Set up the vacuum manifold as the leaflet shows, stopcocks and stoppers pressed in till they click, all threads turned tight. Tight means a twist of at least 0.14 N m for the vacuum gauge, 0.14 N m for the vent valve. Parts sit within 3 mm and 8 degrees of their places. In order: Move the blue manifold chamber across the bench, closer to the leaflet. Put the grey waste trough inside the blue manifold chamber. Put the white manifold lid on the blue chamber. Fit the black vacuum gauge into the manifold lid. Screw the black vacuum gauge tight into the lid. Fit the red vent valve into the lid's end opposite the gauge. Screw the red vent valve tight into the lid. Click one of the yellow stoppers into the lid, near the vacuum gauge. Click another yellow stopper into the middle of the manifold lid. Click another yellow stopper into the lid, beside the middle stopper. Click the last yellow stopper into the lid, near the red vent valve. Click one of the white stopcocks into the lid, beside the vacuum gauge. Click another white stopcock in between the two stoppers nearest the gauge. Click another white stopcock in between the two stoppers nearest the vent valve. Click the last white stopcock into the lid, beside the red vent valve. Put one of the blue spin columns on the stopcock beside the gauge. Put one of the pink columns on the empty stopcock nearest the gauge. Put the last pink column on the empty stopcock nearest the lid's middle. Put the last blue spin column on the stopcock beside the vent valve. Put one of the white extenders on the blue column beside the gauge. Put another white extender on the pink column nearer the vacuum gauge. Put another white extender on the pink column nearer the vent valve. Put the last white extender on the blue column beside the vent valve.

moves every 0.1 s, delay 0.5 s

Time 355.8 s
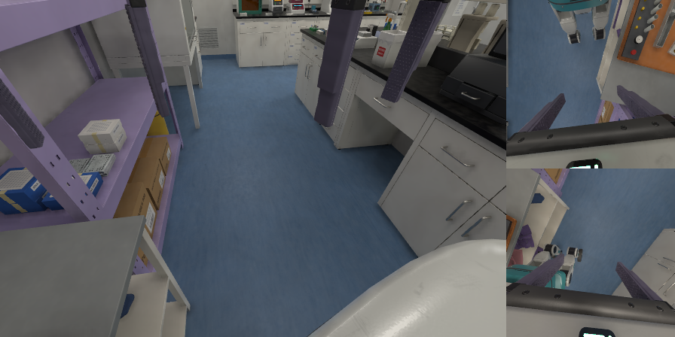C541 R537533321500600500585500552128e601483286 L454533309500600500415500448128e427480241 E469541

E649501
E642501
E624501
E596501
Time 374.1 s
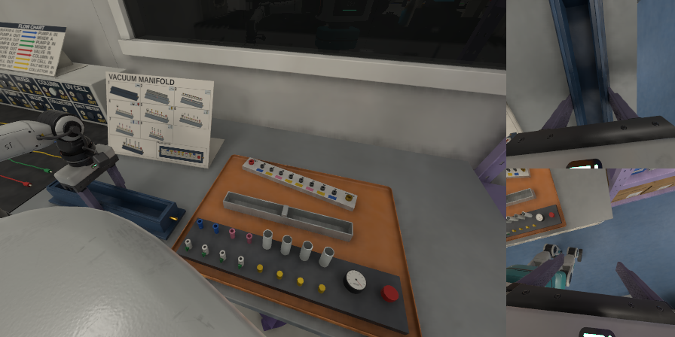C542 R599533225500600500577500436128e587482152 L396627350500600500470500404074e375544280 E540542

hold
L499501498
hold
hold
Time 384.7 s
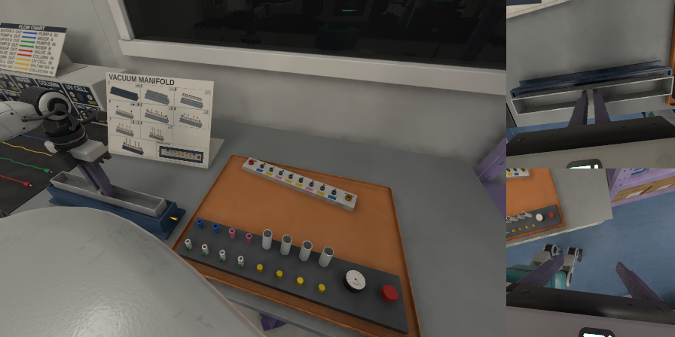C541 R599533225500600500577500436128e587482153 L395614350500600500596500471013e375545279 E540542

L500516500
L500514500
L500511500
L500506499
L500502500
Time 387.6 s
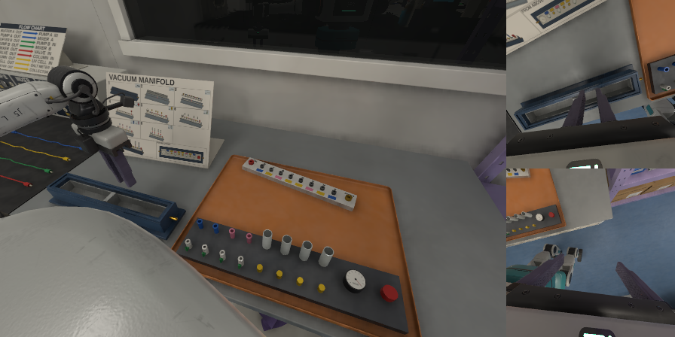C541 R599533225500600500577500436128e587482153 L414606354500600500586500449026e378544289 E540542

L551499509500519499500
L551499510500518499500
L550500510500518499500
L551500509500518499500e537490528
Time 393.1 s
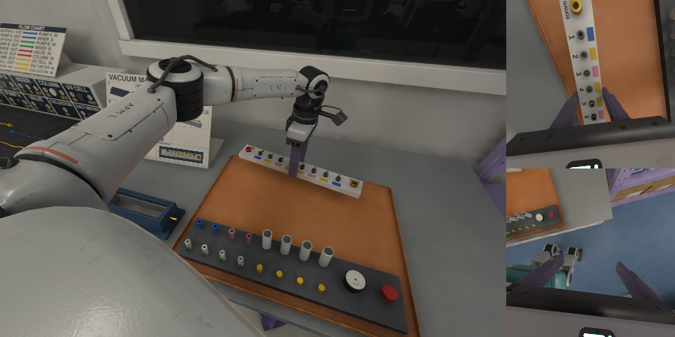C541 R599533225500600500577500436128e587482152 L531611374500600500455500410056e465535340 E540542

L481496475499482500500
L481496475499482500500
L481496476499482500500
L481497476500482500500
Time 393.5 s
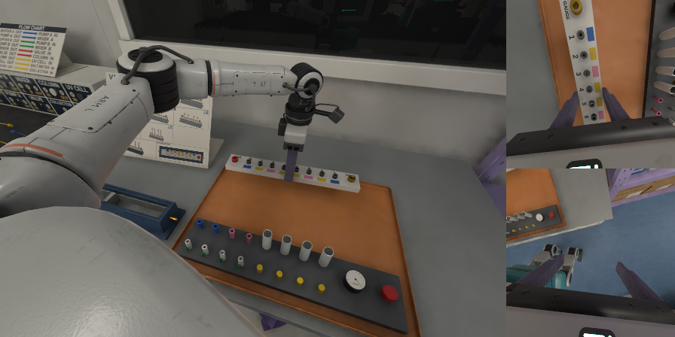C542 R599533225500600500577500436128e587482152 L525608366500600500480500402056e455532341 E540542

L480497477500482500500e481497497
L479497480499482501500e479495496
L478496483499482500500
L477496486499481500500
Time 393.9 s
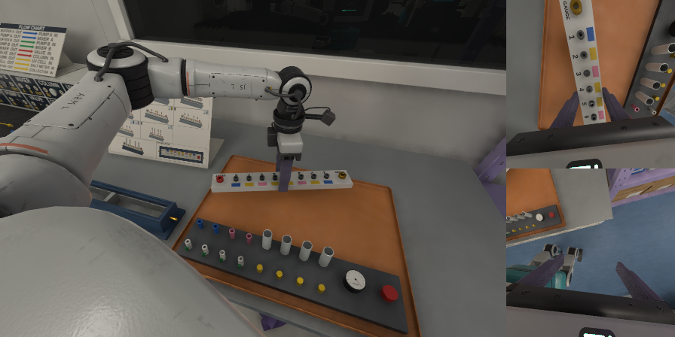C542 R599533225500600500577500436128e587482152 L517607355500600500509500400056e444531341 E540542

L475496489499481501500
L473497493499482501500
L472497496500482500500
L471497499500482500500
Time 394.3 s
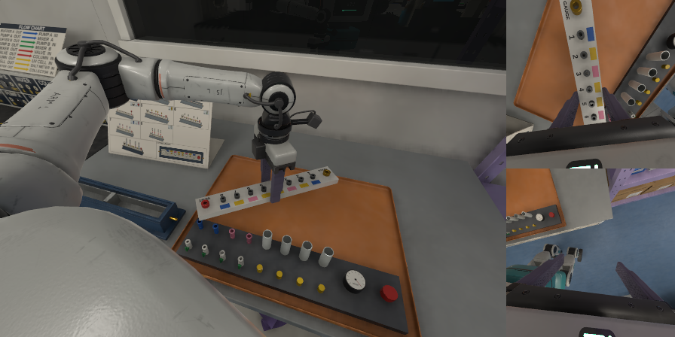C541 R599533225500600500577500436128e587482152 L509606346500600500536500407056e434530339 E540542

L470497501500482501500
L469496503499482501500
L470496504500482500500
L469497504500481500500
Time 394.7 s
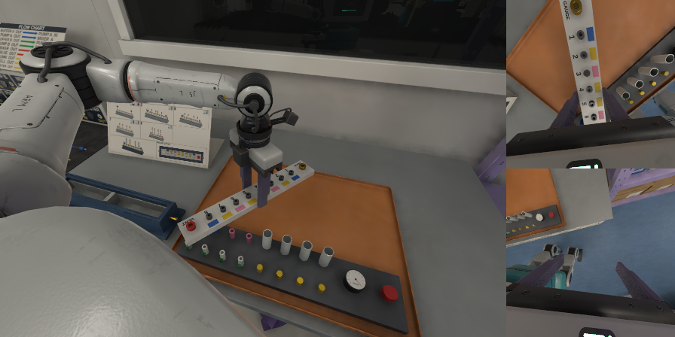C541 R599533225500600500577500436128e587482152 L498605341500600500561500421056e423530336 E540542

L469497503500481500500
L469496503500482500500
L469496503500482501500
L469497503499482501500
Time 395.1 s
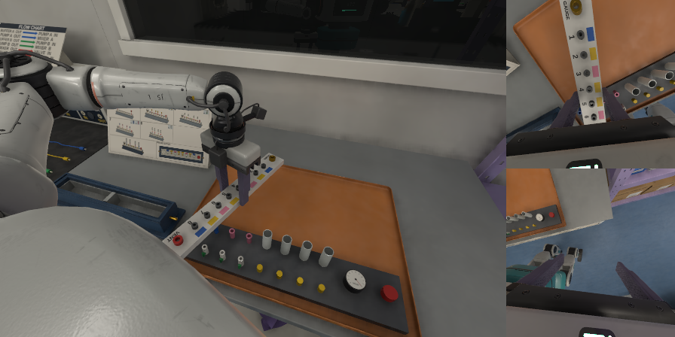C542 R599533225500600500577500436128e587482152 L485605341500600500581500441056e411532330 E540542

L470497504499482500500
L469497504500481500500
L469496504500481501500
L469496503500482501500
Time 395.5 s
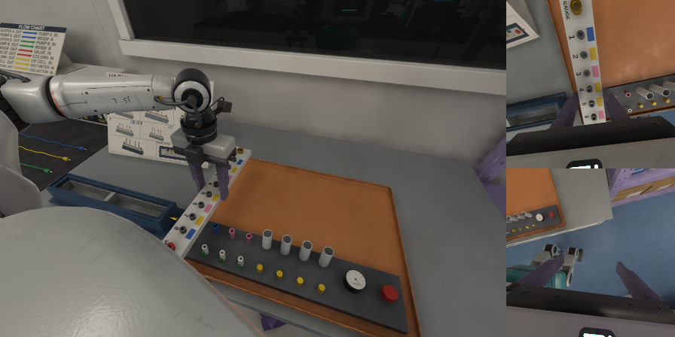C542 R599533225500600500577500436128e587482152 L471604342501600500594499467056e399535321 E540542

L469497503500482500500e485509477
L469497503500482500500e487511478
L469496503500482501500e489510480
L470496504500481501500
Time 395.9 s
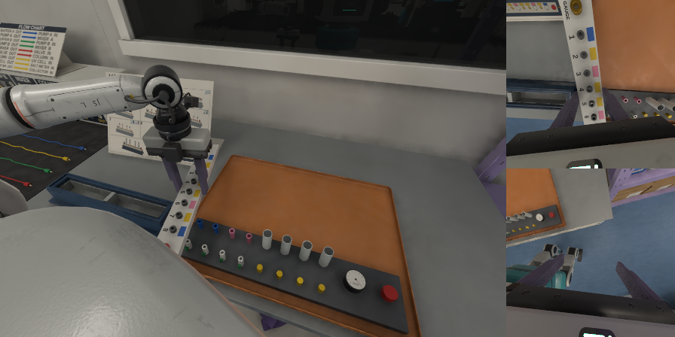C542 R599533225500600500577500436128e587482152 L458603344501600500600499495056e390538312 E540542

L470497504500481500500
L469497503500482500500
L469496503500482500500
L469496504500481501500
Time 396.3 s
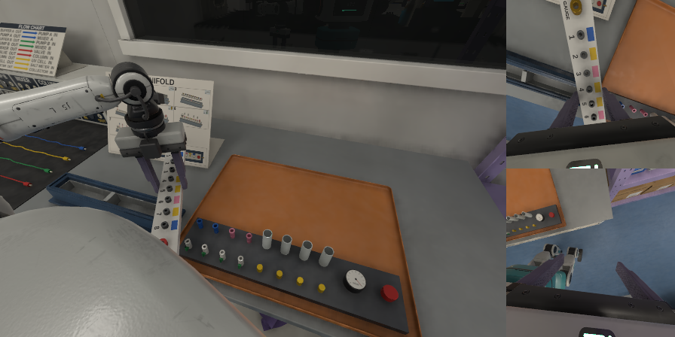C541 R599533225500600500577500436128e587482152 L444602345501600500597499523056e383542302 E540542

L469497504500481501500e495506485
L470497503500482500500e495503485
L470497503500482500500e495496486
L471497503500482501500e496494489
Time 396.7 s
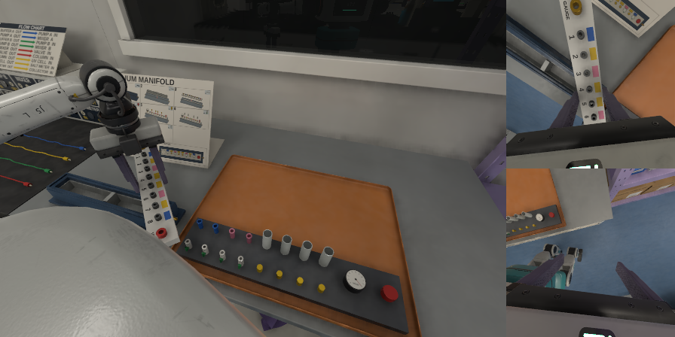C542 R599533225500600500577500436128e587482152 L431602347501600499587500550056e379544293 E540542

L474498504501481501500e497498490
L476499503500481500500
L478500502500482500500
L477504502500486501500
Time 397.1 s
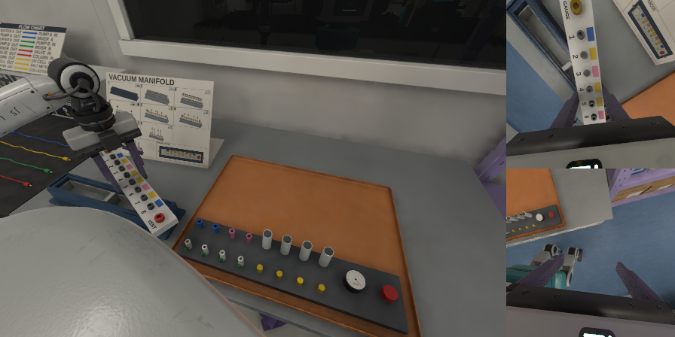C542 R599533225500600500577500436128e587482152 L417601348501600499569500572056e377546286 E540542

L477508502500489501500
L483513502
L490515501e500506497
L496509500e500506497
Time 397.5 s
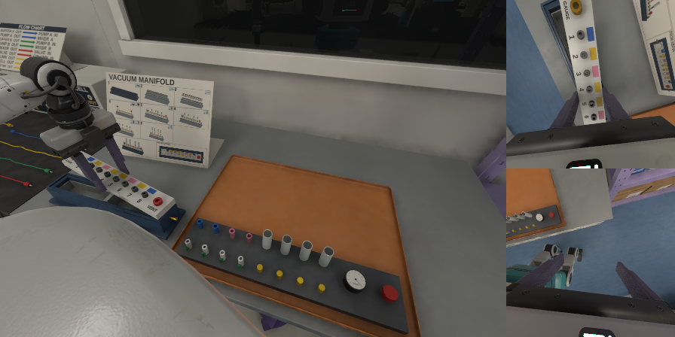C542 R599533225500600500577500436128e587482152 L406601349501600500545500589056e375545282 E540542

Le500501499
L500498500
L501498500500499500500
hold
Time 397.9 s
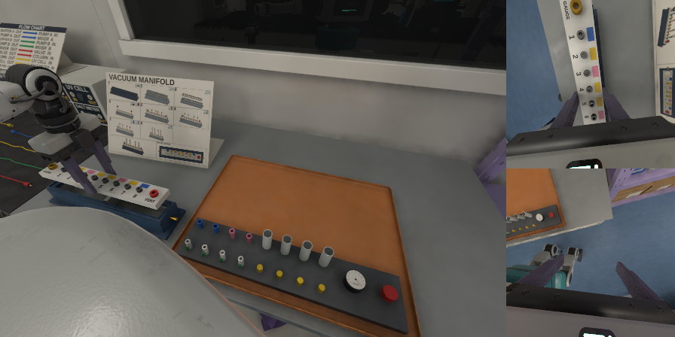C541 R599533225500600500577500436128e587482152 L396605350500600499530501596056e375545279 E540542

hold
hold
L500498500
L500502500
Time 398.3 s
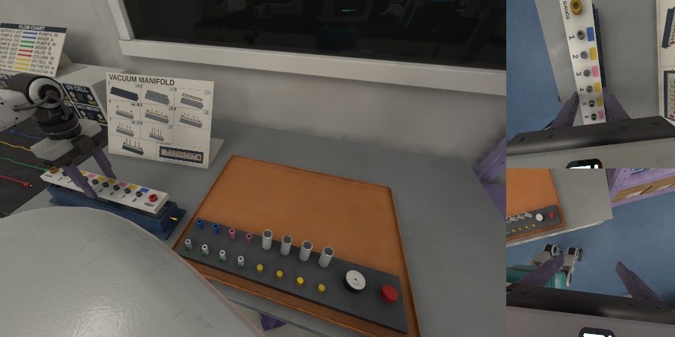C541 R599533225500600500577500436128e587482152 L395608350500600500530500595056e375546279 E540542

L500508500
L500511500501500501500
L500509500
L500506500
L500505500
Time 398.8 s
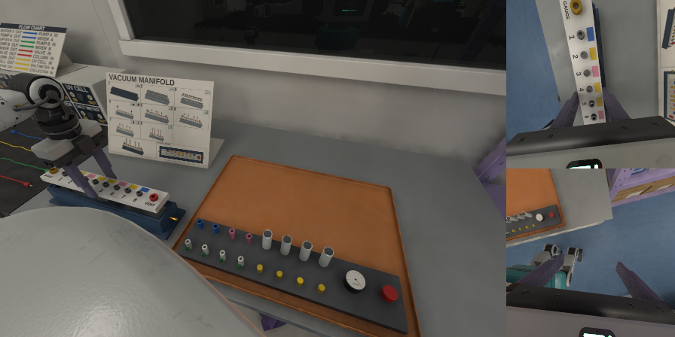C542 R599533225500600500577500436128e587482152 L395608350500600500529500596056e375546279 E540542

L500505500
L500504500
L500503500
hold
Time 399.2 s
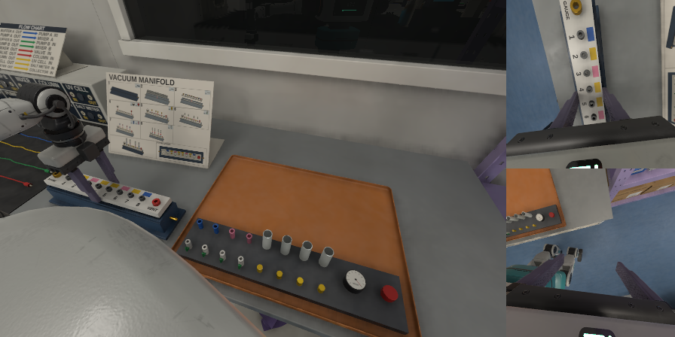C542 R599533225500600500577500436128e587482152 L395613351499600500529500596056e375546278 E540542

L500501499
hold
hold
L500500500
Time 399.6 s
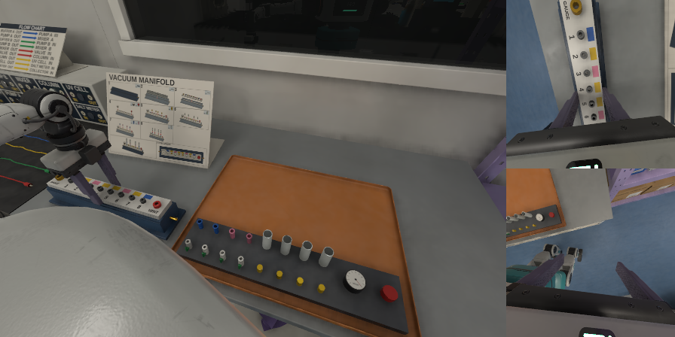C541 R599533225500600500577500436128e587482152 L395615351500600500529500596056e375546279 E540542

L500501500500500501513
L500500500
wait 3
L500500500500500500500
hold
hold
L500489500e500501500
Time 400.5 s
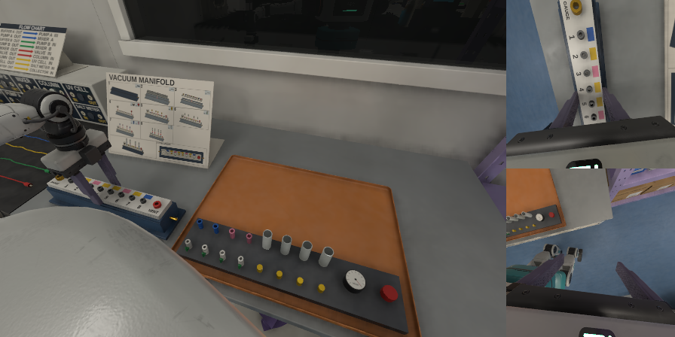C541 R599533225500600500577500436128e587482152 L395615351500600500529500596056e375546278 E540542

L502477499e500501500
L512469497500501500500e501499504
L524468494500504500489e501497506
L537478492500510500500e502496510
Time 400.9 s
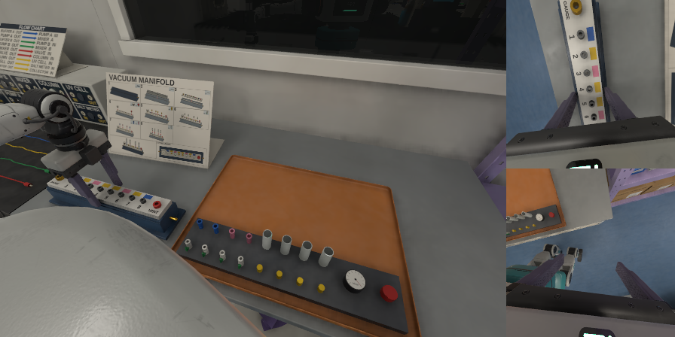C541 R599533225500600500577500436128e587482152 L395615351499600500529500596069e375546279 E540542

L546489489499515500500e503498513
L551496488499516500500e505498518
L553499487499516500500e505497520
L554500487500515499500e507494523
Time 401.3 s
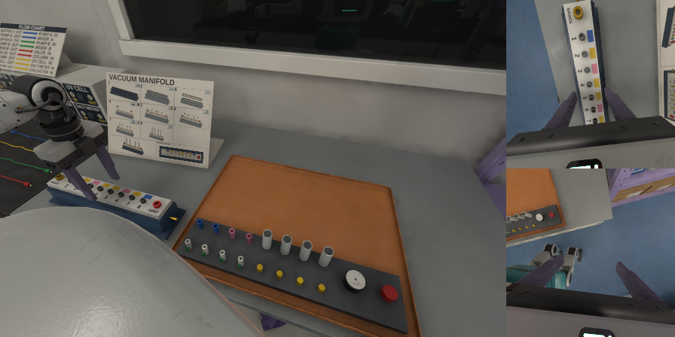C541 R599533225500600500577500436128e587482153 L397607350500600500530500595069e375546279 E540542

L554500487500515499500e510493528
L555500488499515499500e514493534
L555500488499515499500e519493538
L554500488500514499500
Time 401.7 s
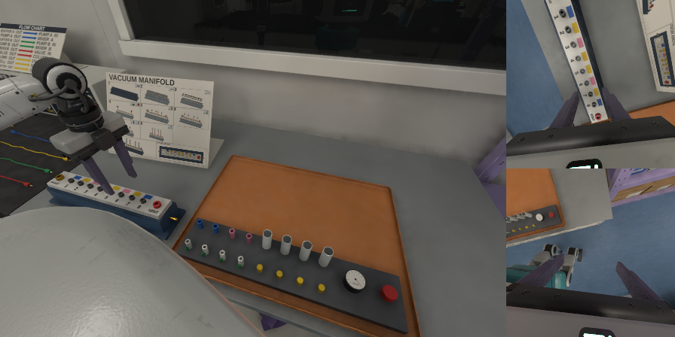C541 R599533225500600500577500436128e587482153 L416601346499600500547500588058e376545284 E540542

L554501487500514499500
L554500486499515499500
L554500486499515499500
L553500484500515499500
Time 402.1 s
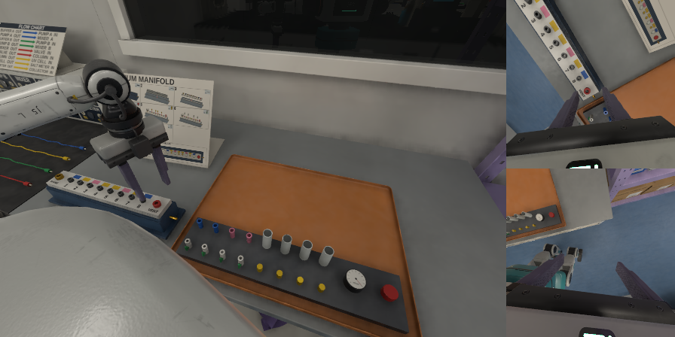C541 R599533225500600500577500436128e587482153 L440600341499600500566500575058e380542297 E540542

L552500482500515499500
L551500479500515499500
L551500478500515499500e550487527
L550500476500515499500e554488523
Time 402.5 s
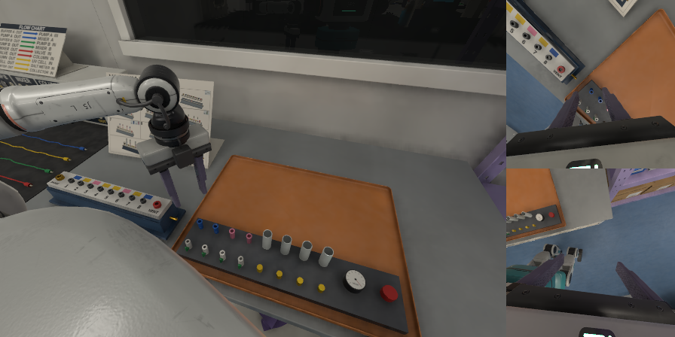C541 R599533225500600500577500436128e587482153 L463601336499600500581501558058e392537315 E540542

L550499476499514499500e557491518
L550500475499514499500
L549500475500515499500
L549500475500515499500
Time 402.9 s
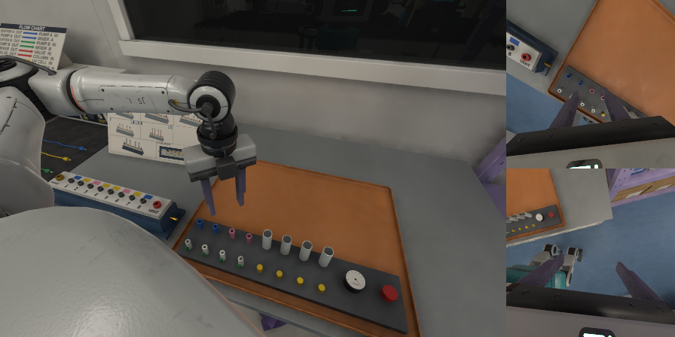C541 R599533225500600500577500436128e587482153 L486601328499600500592501539058e412533331 E540542

L549500475500515499500
L550500475500515499500
L549500475499515499500
L548502476499516499500e550500487
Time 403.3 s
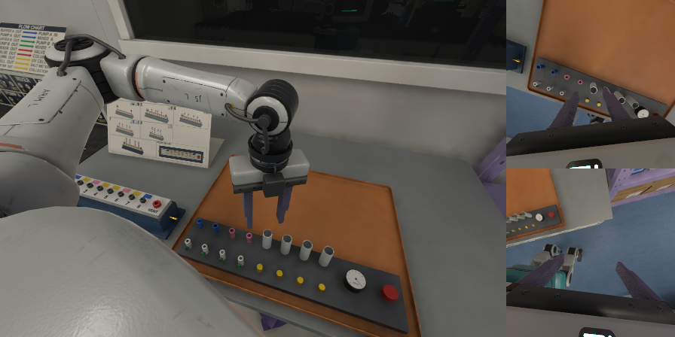C541 R599533225500600500577500436128e587482153 L508600318499600500598501517058e437528340 E540542

L546506478500516499500e547501484
L539517482500512499500
L529526487500507499500
L515527494
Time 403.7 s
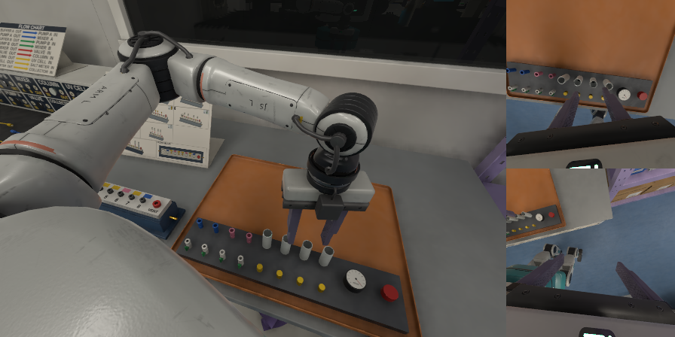C541 R599533225500600500577500436128e587482153 L530600307499600500600501494058e463527340 E540542

L505523499
L500514501
L500507501
hold
